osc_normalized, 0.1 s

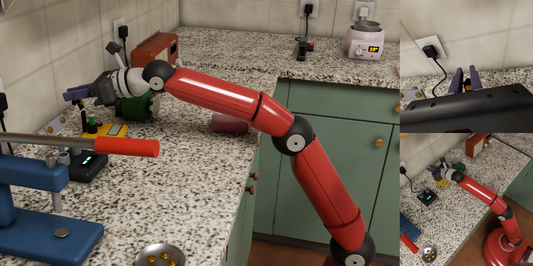R 780 118 1022, 96 14 -25, 14 -99 0, 17. Camera 239 988 1415, 22 -87 -45, -97 -25 2

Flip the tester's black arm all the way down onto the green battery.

[-0.018, -0.002, 0.001, 0.000, 0.000, 0.000, 0.69]
